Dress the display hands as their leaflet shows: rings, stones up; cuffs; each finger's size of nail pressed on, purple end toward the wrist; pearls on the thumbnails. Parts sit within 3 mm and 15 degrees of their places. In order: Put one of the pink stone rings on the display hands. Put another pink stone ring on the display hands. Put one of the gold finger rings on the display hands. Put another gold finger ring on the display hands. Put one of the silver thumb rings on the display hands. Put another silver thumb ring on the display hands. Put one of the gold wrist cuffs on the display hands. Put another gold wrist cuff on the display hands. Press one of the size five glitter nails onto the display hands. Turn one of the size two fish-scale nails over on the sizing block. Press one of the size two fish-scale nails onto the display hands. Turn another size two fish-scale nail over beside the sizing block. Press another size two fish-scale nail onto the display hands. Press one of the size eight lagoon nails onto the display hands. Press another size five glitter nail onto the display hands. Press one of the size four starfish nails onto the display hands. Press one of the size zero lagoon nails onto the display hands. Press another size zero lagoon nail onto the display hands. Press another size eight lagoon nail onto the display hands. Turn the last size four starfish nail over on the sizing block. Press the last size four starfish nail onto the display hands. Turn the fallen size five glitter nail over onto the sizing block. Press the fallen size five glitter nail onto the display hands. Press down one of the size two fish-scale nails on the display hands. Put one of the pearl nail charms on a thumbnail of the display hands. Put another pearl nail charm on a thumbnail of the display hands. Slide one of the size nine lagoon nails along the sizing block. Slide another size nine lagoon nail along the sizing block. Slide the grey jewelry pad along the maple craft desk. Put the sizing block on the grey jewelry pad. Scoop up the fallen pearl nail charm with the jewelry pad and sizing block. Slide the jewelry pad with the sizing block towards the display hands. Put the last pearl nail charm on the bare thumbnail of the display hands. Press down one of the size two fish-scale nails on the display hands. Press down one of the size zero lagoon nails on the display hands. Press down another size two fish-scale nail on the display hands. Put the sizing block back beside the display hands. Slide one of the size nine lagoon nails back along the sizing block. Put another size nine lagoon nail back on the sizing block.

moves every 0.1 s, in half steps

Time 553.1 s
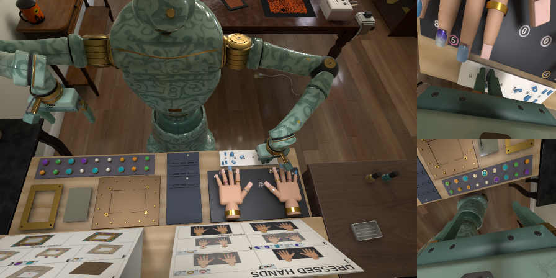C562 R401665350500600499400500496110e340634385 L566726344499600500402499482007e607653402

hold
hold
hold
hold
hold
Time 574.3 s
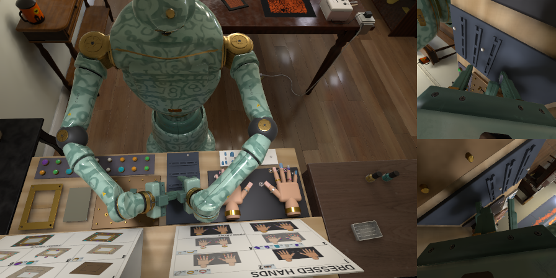C562 R485717309572559535492456589000e395680343 L481720316458577549506556417059e548663345

hold
hold
R500500500506500500500
R500498498514500502500
R502496498516500502500
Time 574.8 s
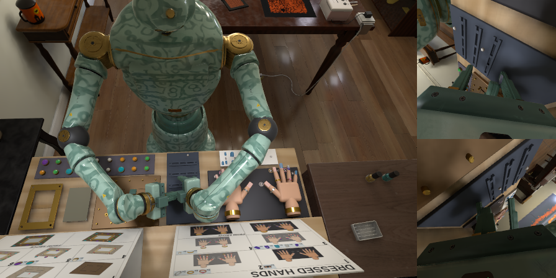C562 R485717309572558538493451587000e397680343 L481720316458577549506556417059e548663345

R502496500512500500500
R500500500506500500500
R502502502
hold
R502502504
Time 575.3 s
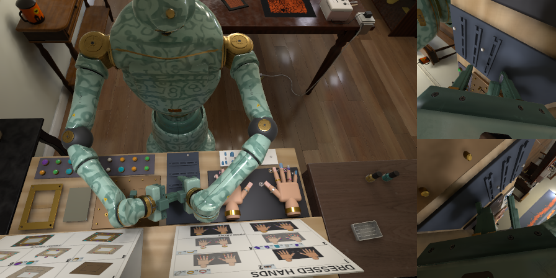C562 R485717309572556542493446584000e399679342 L481720316458577549506556417059e548663345

R502502504
hold
R502500502
R502500502
R502500502
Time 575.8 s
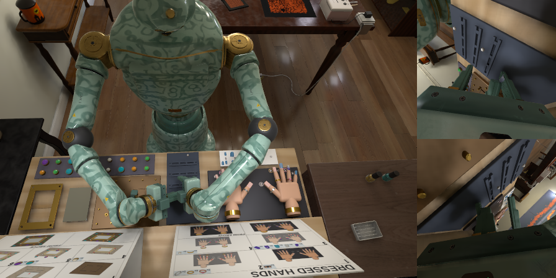C562 R486718309572556542493446584000e399680342 L481720316458577549506556417060e548663345

R502500502
hold
hold
hold
hold
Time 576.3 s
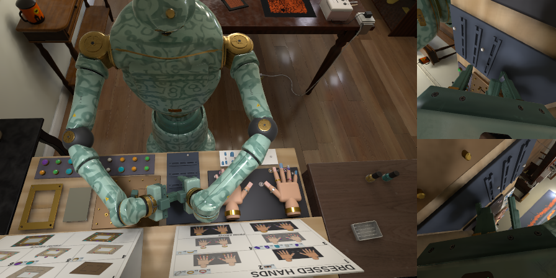C562 R486718309572556542493446584000e400680342 L481720316458577549506556417060e548663345

hold
R500500502
hold
R500500502
hold
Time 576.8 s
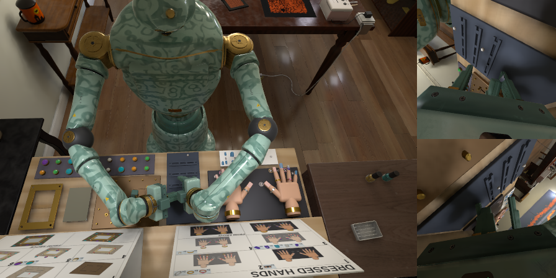C562 R486718309572556542493446584000e400680342 L481720316458577549506556417060e548663345

R502500502
hold
R502502504
hold
hold
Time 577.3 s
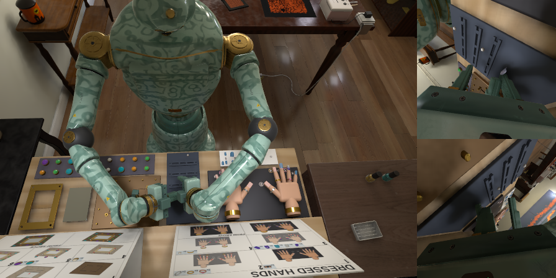C562 R486719310572556542493446584000e400680342 L481720316458577549506556417059e548663345

R500500502
hold
R500500502
hold
R500500502
hold
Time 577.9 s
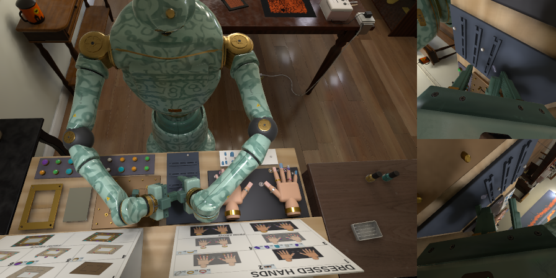C562 R486719310572556542493446584000e400681343 L481720316458577549506556417059e548663345

hold
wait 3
R494488498
R486478496
R472466497498496500500
R458456501494490502500
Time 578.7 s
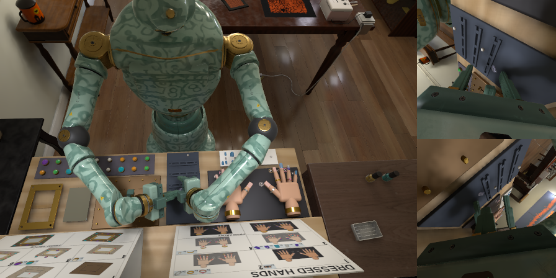C562 R482714309571557542491448585000e397678342 L481720316458577549506556417059e548663345

R438450514488482504500 L500492502
R425448524482476507500 L500486502
R419446530480472509500 L500482500496506498500e500498502
R417444530480470509500 L500484500490512496500e496500500
R419446530480470509500 L500490500484518492500e492502498
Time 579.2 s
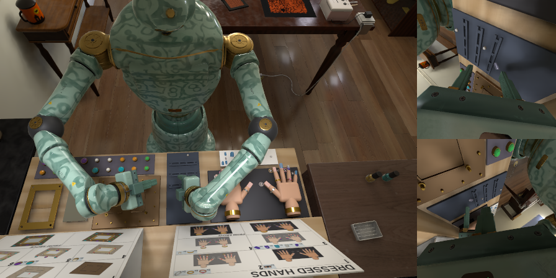C562 R461700315556569546474462589000e381666344 L481716315463580547502551414059e548663345

R423450530482470507500 L500494498478524491468e490498496
R431456530482468507500 L500496496476528491500
R439462530482468507500 L502496496478528491500
R445466532482468505500 L502498498478528491500
R449470531482470505500 L500502500478528491500
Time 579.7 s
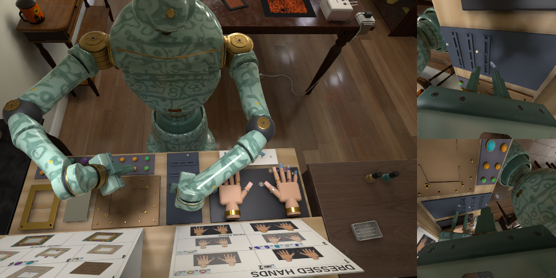C562 R443689323540580546451476584000e370654348 L481716315481592535482532407027e545661344

R453474529482470505500 L500502500480530493500
R457476529482468503540 L500500498482532497500
R459478531482468503540 L500502498484534498500
R461478531482468503540 L500502500486534498500
R461480531482468503540 L498502500486534498500
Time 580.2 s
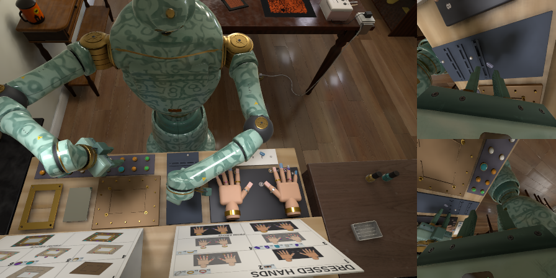C562 R431684331525588540429489570059e362646354 L481717314493597524454518413027e544660344

R461480529482468503540 L498502500486536500500
R463480529482468503536 L498504500488536502500
R463480529482468503500 L500504500490534502500
R461480531484470502500 L500504500492534500500
R463478531484470502500 L498504500492536500500
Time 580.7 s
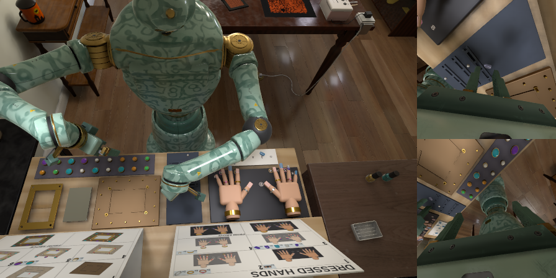C562 R421678338513595530412497547110e354640362 L481718314499599515427510432027e543662344

R463478529482470503500 L498504502492536502500
R463480529482470503500 L498504502492536504500
R461480531482470503500 L498504500492536502500
R461480531482468503500 L498504500492536502500
R461480529482468503500 L498504500492536502500
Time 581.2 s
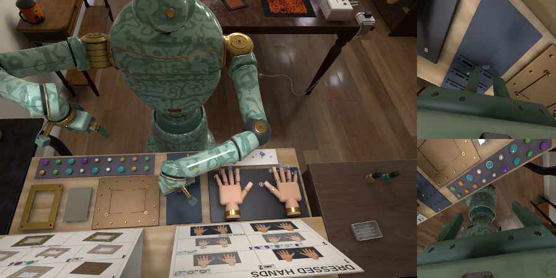C562 R410673346505599515402502519110e346637373 L480720313500600508408503460027e544666344

R463480529482470503500 L500504500492536502500
R465482529484472502500 L498504500492536502500
R467482527484474502500 L498504502492534502500
R475486521488480502500 L498504500492530502500
R484492512494488502500 L500502500494522502500
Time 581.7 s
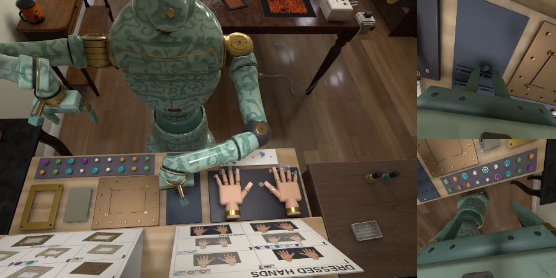C562 R401669353501600501400501496110e340637385 L480721313500600500400500491027e545670345

R494496504498494502500 L500502500498512502500
hold
R500498502
hold
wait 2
L502506502
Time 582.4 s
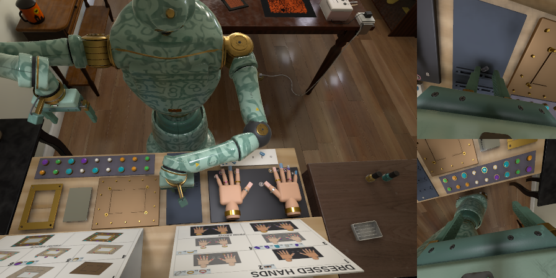C562 R400669353500600501400500494110e339637386 L480721313499600500400499494027e545671346

L502512502
L502516502
L500518502
L500516502
L500510500
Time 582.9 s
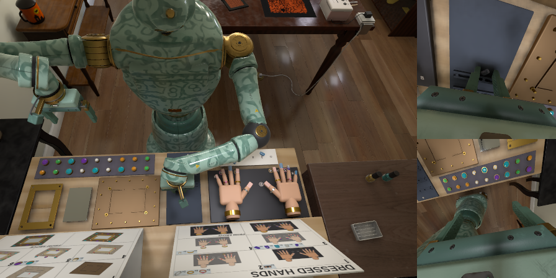C562 R400669353500600501400500494110e339637386 L480726313499600500400499494027e545673346

hold
hold
L496498500
L492498498
L490498496
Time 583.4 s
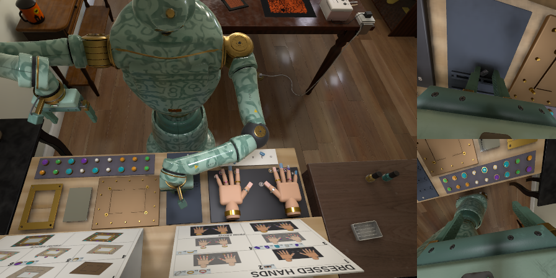C562 R400669353500600501400500494110e339637386 L479726313499600500400499494027e544674346

L490500494
L490500492
L490498492
L488498492
L488498494
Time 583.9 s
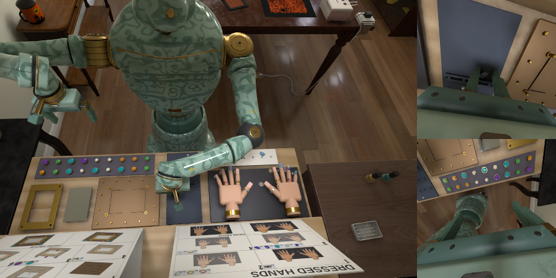C562 R400669353500600501400500494110e339637386 L476726311499600500400499494027e541674345

L492498494
L494498494
hold
hold
hold
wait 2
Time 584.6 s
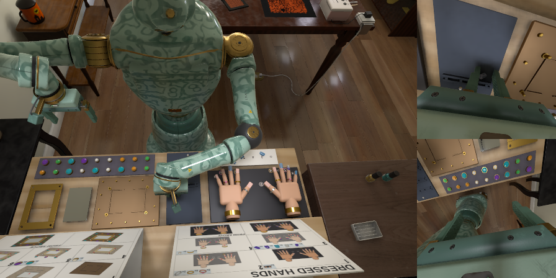C562 R400669353500600501400500494110e339637386 L475726310499600500400499494027e539674345

L502492502500498500500
L502484502500492500500
L502486500500472500500
L500492502500450500500
L500496502500434500500
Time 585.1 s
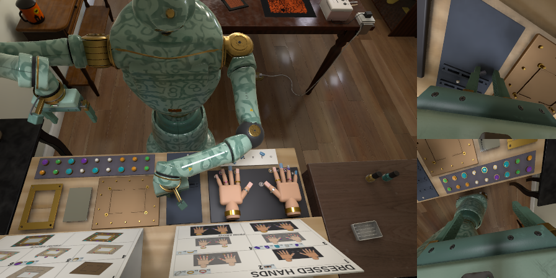C562 R400669353500600501400500494110e339637386 L475723310499600500406499467027e539671345

L500496502500424500500
L500496502500420500500
L500498502500420500500
L500498502500420500500
L500498502500420500500
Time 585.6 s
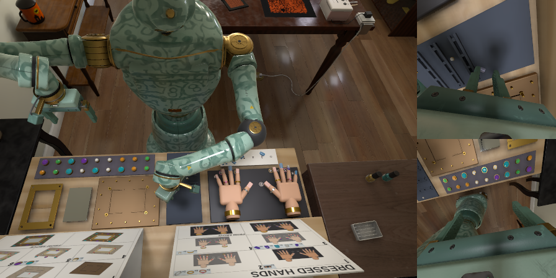C562 R400669353500600501400500494110e339637386 L475723310499600500455499411027e540666344

L500498502500420500500
L500498502500420500500
L500498502500420502500
L500498502500420502500
L500498502500422500500
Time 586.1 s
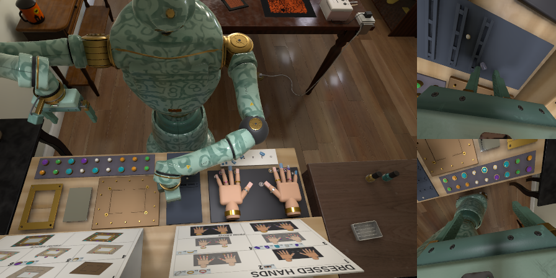C562 R400669353500600501400500494110e339637386 L475723311499600500529500404027e540661343

L498498502500426500487
L500498500500434500500
L500500502500442500500
L500498502500458500500
L500498502500474500500
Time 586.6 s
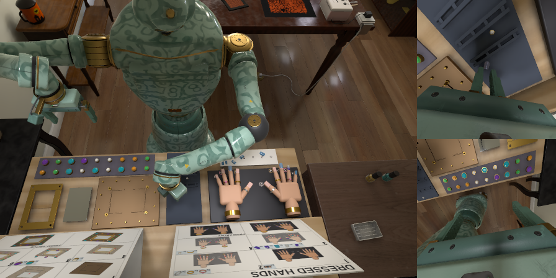C562 R400669353500600501400500494110e339637386 L475723311499600500573500432014e539656343

L500498500500488502500
hold
L500500502500500500500
L500500502
hold
hold
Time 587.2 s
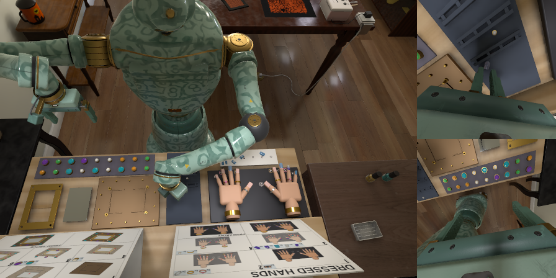C562 R400669353500600501400500494110e339637386 L475723311499600500575500434014e539656343

L498506502500502500500
L496512504500506500500
L498512504
L500510502
L500506500
